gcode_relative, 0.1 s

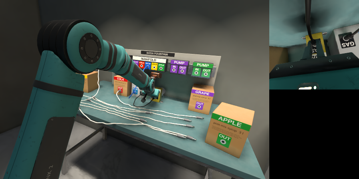R 965 -166 834, 76 -14 -63, 19 98 0, 14. Base. Camera 8 -289 1198, 91 27 -31, 30 -95 6

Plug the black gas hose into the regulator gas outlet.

G91 G1 X3.3 Y-0.9 Z0.2 A-0.1 B-0.3 C0.0 S0.3
